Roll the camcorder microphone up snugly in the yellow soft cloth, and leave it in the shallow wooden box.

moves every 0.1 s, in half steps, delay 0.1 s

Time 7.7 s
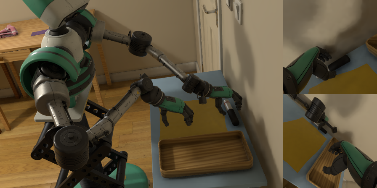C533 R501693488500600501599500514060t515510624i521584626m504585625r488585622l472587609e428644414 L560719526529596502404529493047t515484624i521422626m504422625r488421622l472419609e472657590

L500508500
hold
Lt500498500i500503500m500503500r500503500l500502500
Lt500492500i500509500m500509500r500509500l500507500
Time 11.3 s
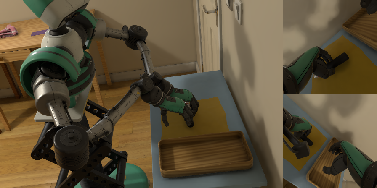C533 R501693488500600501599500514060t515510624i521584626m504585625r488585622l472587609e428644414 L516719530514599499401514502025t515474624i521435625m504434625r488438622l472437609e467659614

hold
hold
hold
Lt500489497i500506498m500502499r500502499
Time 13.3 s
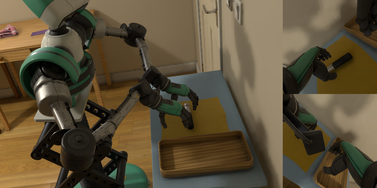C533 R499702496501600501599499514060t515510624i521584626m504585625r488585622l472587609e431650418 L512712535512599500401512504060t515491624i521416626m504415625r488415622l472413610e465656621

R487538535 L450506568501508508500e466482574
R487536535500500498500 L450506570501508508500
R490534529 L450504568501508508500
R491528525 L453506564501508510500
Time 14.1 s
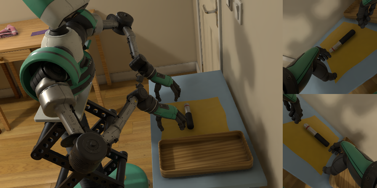C533 R495714507503600501599497514060t515510624i521584626m504585625r488585622l472587609e434660424 L495714558503600499401503515060t515491624i521416626m504415625r488415622l472413610e449649645

hold
R500500498
hold
hold
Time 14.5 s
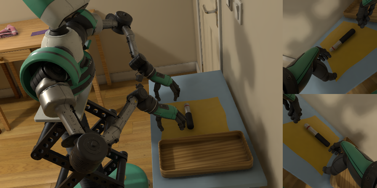C533 R495714506503600501599497514060t515510624i521584626m504585625r488585622l472587609e434660424 L495714558503600499401503514060t515491624i521416626m504415625r488415622l472413610e449649645

R502516500 L502516500
R506534501e501506504 L506532501
R506540501500498500500 L506540501502498500500
R506532501 L506532501
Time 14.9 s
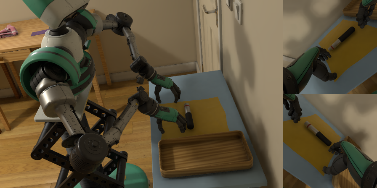C533 R496720506503600501599497515060t515510624i521584626m504585625r488585622l472587609e434661425 L497720558503600500401503514060t515491624i521416626m504415625r488415622l472413610e450651644

R500528500 L502528500500500500500
R500522500 L500522500e503502496
R500512500 L500514500
R498508500
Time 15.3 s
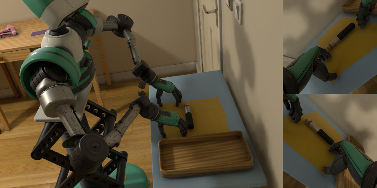C533 R496723507503600501599497515060t515509624i521584626m504585625r488585622l472587609e434662426 L497723558503600499401503514061t514491624i521416626m504415625r488415622l472413610e450652643

Lt501499500
hold
Rt500502500i500498499m500497500r500497500l500498500 Lt501497500i500502500m500503500r500502500l500501500
R502508498t501505500i500499500m500499500r500494500l500495500 L502506500t502490500i500504500r500506500l500506500
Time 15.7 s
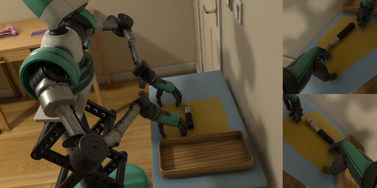C533 R496723507503600501599497515058t514510624i521583625m504583625r488583622l473585609e434663426 L497723558502600500401502514059t514491624i521417626m504417625r488416622l472414610e450652643

R504508499t501513500i500495500m500497500l500495500 L504506501t502479498i500510499m500505499
R508508499t502524497i500489499m500494499r500496500l500496500 L506506501t503466494i500516498m500508499r500505500l500505499
R510508499t502527496i500488499m500493499 L508506501t503465491i500518497m500511498r500505500l500505499
Rt503529492i500485497m500490498r500495500l500495500 L508504499t502480494i500513498m500511499r500508500l500508500
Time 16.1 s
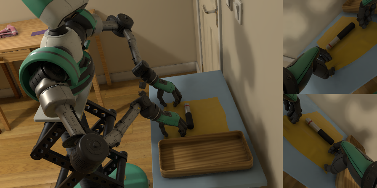C533 R498723507503600501599497515025t516534621i521571624m504577624r488578622l472580609e434663426 L498723558503600500401503514009t517456617i521435623m504427623r488424622l472422609e450652642

R506504501t499489503i500501501m500499501r500497500l500498500 L506502499t500495499i500506499r500508500l500508500
R504502501t499487504i500503501r500495500l500496500 L504502499t499507504i500499501m500502501r500504500l500504500
R504502499t499491503i500503501m500502501r500494500l500494500 L504500499t498517507i500493502m500498502r500500499l500499500
R504506499t500496501i500499500m500499500r500496500l500495500 L504502499t498522506i500490502m500496502r500498500
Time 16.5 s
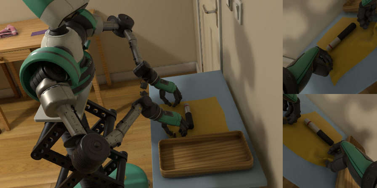C533 R499723507503600501599497515028t516530623i521571625m504576625r488572622l472575609e434663427 L499723558503600500401503514012t516461621i521437624m504432624r488430622l472428609e451652642

R506506499t499494502m500498501r500498500l500499500 L506502499t499515504i500494502m500499502r500501500l500501500
R506506499i500499501m500496501r500499500l500499500 L506504499t499511502i500498501m500500501
R506506499t499498501i500497500m500495500r500497500l500497500 L506504501t500506502m500502501r500503500
R506508499m500494499 L504506501t500499501i500502500m500501500r500505500l500506500
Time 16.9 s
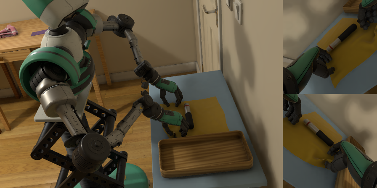C533 R500723507503600501599497515029t516527624i521569625m504572626r488569622l472571609e435663427 L500723558503600499401503514026t515471624i521430625m504432625r488431622l472428609e451652642

R506508499t500503499i500497499m500498499r500496500l500496500 L504506501t501488498i500507499m500503499r500505500
R506508499t501518495i500492498m500496498r500497500l500497500 L506506501t502476492i500513497m500506498r500504500l500505500
R508508499t502522494i500490498m500496499 L510506499t504469486i499517494m500509496r500503500l500503500
R508506501t502524491i499488496m500494498r500498500l500498500 L508504499t503478489i499514495m500508497r500503500l500503500
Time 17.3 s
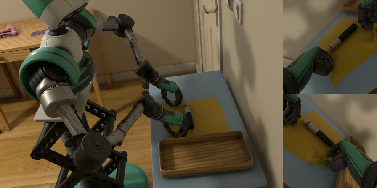C533 R501724507503600501599497515007t516541620i521561623m504566623r488565622l472568609e436663428 L501723557502600499401503514000t517451617i521442623m504438623r488436622l472435609e452652641

R506502501t502519491i499488496m500493498r500497500l500497500 Lt502487494m500506499r500503500l500503500
Rt502515493i500489496m500494499r500496500l500496500 L504500501i500510497r500503500
R506500499 L506502501t502491496r500503500l500503500
R506502501t502515493i500487496m500496500r500497500l500497500 L508502499t499515507i501498502m500498503r500503500l500503500
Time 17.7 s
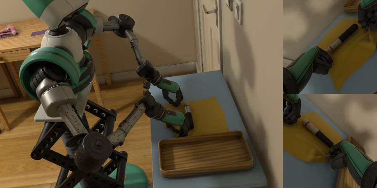C533 R502724507503600501599497515000t517548618i521559623m504559622r488561622l472564609e436664428 L502723557503600499401503514000t516448617i521442623m504443622r488440622l472438609e452652641

R508502501t502515493i499485496m500496500r500497500l500497500 L508502499t499512507i500499502m500499503r500505500l501505500
R506502501m500496499r500497500l501497500 L506502499t499509505i500500502m500501502r500505500l501505500
R506504501t502517492i498484495m500496499r500497500l501497500 L506504501t500500502i500501501m500503501r500505500l500505500
R504504501t502518491i498483494m500495499r500497500l500497500 Lt500499501i500503500m500504500r500505500l500505500
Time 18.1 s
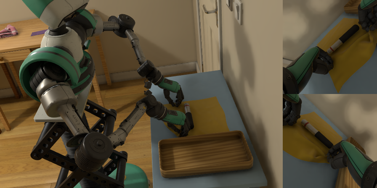C533 R503723508503600501599496515000t516548619i521558625m504557623r488557622l473559609e437664429 L503723557503600499401503514000t515458624i521443625m504445625r488447622l472445609e452652641

Rr500497500l500497500 Lt500497500i500504500m500504500r500505500l500505500
Rt503519490i500482493m501494498r500497500l500497500 Lt500496500i500504500m500504500r500505500l500505500
Rt504520490i500481493 Lt500496500i500504500m500504500r500504500
Rt504520489i499481492r500498500l500498500 Lt500495500i500505500m500505500
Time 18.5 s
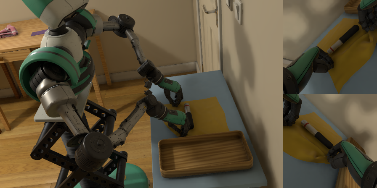C533 R503723508504600501599496515000t516549620i522558625m504556624r488554622l472556609e437664429 L503722557503600499401503514000t515457625i521446626m504449625r488452622l472450609e452652641

Rt503521489m500493497 Li500506499
Ri499480492l500499500 Lt500494498m500502499
Rr500499500 Lt502480493i499510496m501504497
Rl500499500 Lt503468486i498516493m501508496
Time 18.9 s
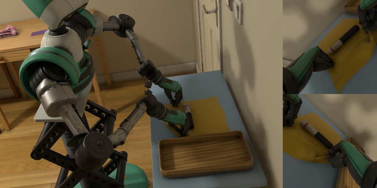C533 R503723508504600501599496515000t515549620i522557626m504556624r488553622l472555609e437664429 L503722557502600499401503514000t515457626i521448626m504451625r488453622l472451609e453652641

Rt504521488r500499500 Lt505460479i498520490m501510494
Rm500492497r500499500l500499500 Lm501510495
Lt506464481
Lm502509495
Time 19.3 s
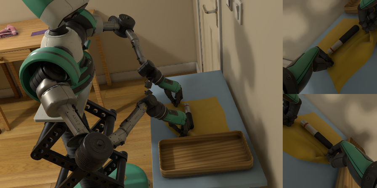C533 R503723508504600501599496515000t516549620i523557626m503555624r488552622l472554609e437664428 L504722557503600499401503514000t513452624i521448626m504452625r488453622l472451609e452652641

Rt504522488i497480492r500499500l500499500
hold
Rt503522488m501493497 Lt507467482
Ri491487494r500499500l500499500
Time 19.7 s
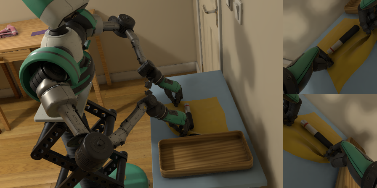C533 R503723508504600501599496515000t516552620i528551624m503555624r488551622l472553609e437664429 L504722557503600499401503514000t512450624i521448626m502452625r488453622l472451609e452652641

Rm501491496
Ri493485493
Ri497483492
Rm503490496
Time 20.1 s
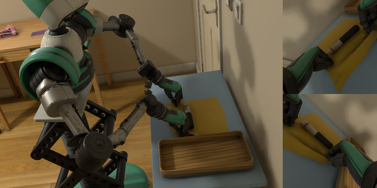C533 R503723508504600501599496515000t512553619i522554625m502557625r488550622l472552609e437664429 L504722557503600499401503514000t512450624i521448626m502452625r488453622l472451609e452652641

hold
hold
hold
hold
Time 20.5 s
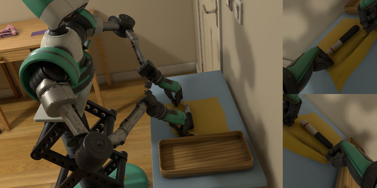C533 R503723508504600501599496515000t513552619i522554625m503558625r488550622l472552609e437664429 L504722557503600499401503514000t512450624i521448626m502452625r488453622l472451609e452652641

hold
hold
hold
hold
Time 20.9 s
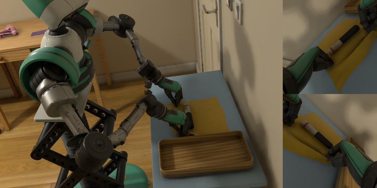C533 R503723508504600501599496515000t513552619i522554625m503558625r488550622l472552609e437664429 L504722557503600499401503514000t512450624i521448626m502452625r488453622l472451609e452652641

hold
hold
hold
hold
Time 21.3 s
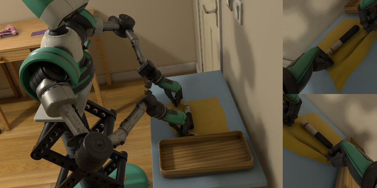C533 R503723508504600501599496515000t513552619i522554625m503558625r488550622l472552609e437664429 L504722557503600499401503514000t512450624i521448626m502452625r488453622l472451609e452652641

hold
hold
hold
hold
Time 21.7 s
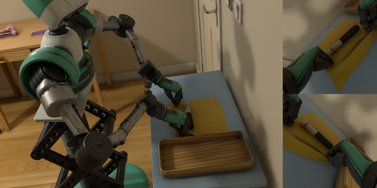C533 R503723508504600501599496515000t513552619i522554625m503558625r488550622l472552609e437664429 L504722557503600499401503514000t512450624i521448626m502452625r488453622l472451609e452652641

hold
hold
hold
hold
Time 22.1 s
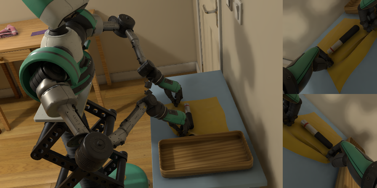C533 R503723508504600501599496515000t513552619i522554625m503558625r488550622l472552609e437664429 L504722557503600499401503514000t512450624i521448626m502452625r488453622l472451609e452652641

hold
hold
hold
hold
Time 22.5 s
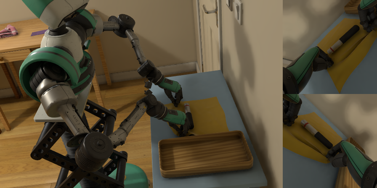C533 R503723508504600501599496515000t513552619i522554625m503558625r488550622l472552609e437664429 L504722557503600499401503514000t512450624i521448626m502452625r488453622l472451609e452652641

hold
hold
hold
hold
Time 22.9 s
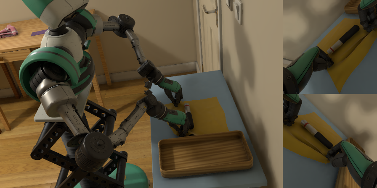C533 R503723508504600501599496515000t513552619i522554625m503558625r488550622l472552609e437664429 L504722557503600499401503514000t512450624i521448626m502452625r488453622l472451609e452652641

hold
hold
hold
hold
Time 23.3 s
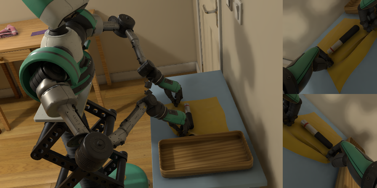C533 R503723508504600501599496515000t513552619i522554625m503558625r488550622l472552609e437664429 L504722557503600499401503514000t512450624i521448626m502452625r488453622l472451609e452652641

hold
hold
hold
hold
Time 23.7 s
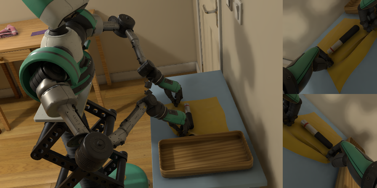C533 R503723508504600501599496515000t513552619i522554625m503558625r488550622l472552609e437664429 L504722557503600499401503514000t512450624i521448626m502452625r488453622l472451609e452652641

hold
hold
hold
hold
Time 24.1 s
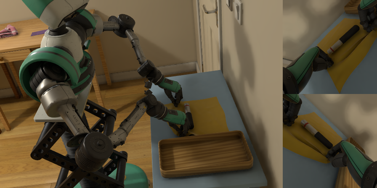C533 R503723508504600501599496515000t513552619i522554625m503558625r488550622l472552609e437664429 L504722557503600499401503514000t512450624i521448626m502452625r488453622l472451609e452652641

hold
hold
hold
hold
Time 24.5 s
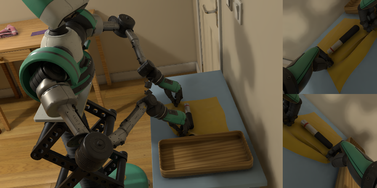C533 R503723508504600501599496515000t513552619i522554625m503558625r488550622l472552609e437664429 L504722557503600499401503514000t512450624i521448626m502452625r488453622l472451609e452652641

hold
hold
hold
hold
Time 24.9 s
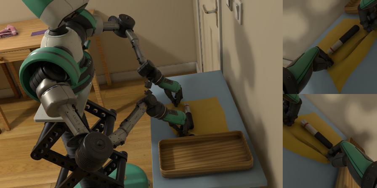C533 R503723508504600501599496515000t513552619i522554625m503558625r488550622l472552609e437664429 L504722557503600499401503514000t512450624i521448626m502452625r488453622l472451609e452652641

hold
hold
L500494502
L500486500t507468482
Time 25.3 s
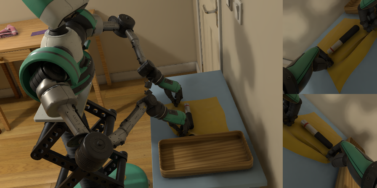C533 R503723508504600501599496515000t513552619i522554625m503558625r488550622l472552609e437664429 L503722557503600499401503514000t512450623i521447626m502452625r488453622l472451609e452652641

L500484498t505484492i500508496m502500498r499492501l498492502
L496490497t503513501i501485501m501481501r498476502l497476502
L494494497t502536502i501471500m500471502r498465501l500466500
L492496497t501538502i500477500m499469502r500477499
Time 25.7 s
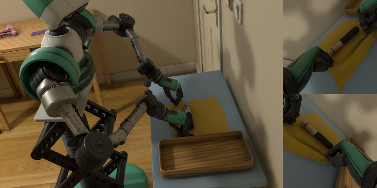C533 R503723508504600501599496515000t513552619i522554625m503558625r488550622l472552609e437664429 L503720557503600500401503514015t515463625i522432627m503434626r486430624l469427612e452651641

L492498499t500528499i499483498m501483499r502490498
L492498499t500512499m502492499r502494498l502495498
L494498497
L494496497i500499500
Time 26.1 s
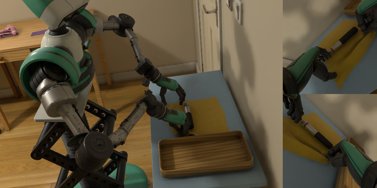C533 R503723508504600501599496515000t513552619i522554625m503558625r488550622l472552609e437664429 L501719556503600499401503514060t515490624i521416625m504416626r488416621l472414609e452651641

L494496497m500500499
L492498499
L492498497
L492498497
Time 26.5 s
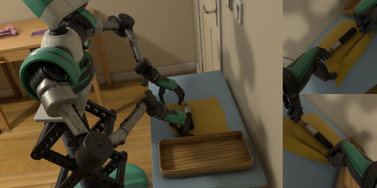C533 R503723508504600501599496515000t513552619i522554625m503558625r488550622l472552609e437664429 L500719556503600500401503514060t515491625i521416625m504416625r488415621l473413609e452652641

L494496497
L494498497
L494498497
L492498497
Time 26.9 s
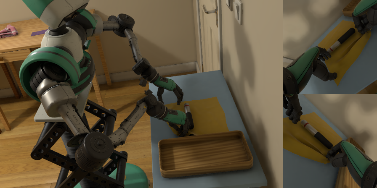C533 R503723508504600501599496515000t513552619i522554625m503558625r488550622l472552609e437664429 L498718555503600500401503514060t515491625i521416625m504416625r488415621l473413609e452652641

hold
hold
hold
hold
